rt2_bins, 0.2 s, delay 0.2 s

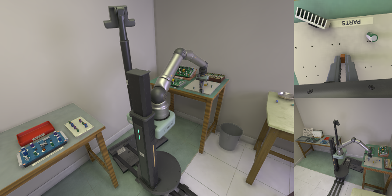R 673 -65 23, 0 -1 -100, 1 100 -1, 8. Base. Camera -602 -510 607, 63 61 -47, 66 -75 -8

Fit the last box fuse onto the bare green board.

0 128 128 128 128 128 128 201 128 128 128
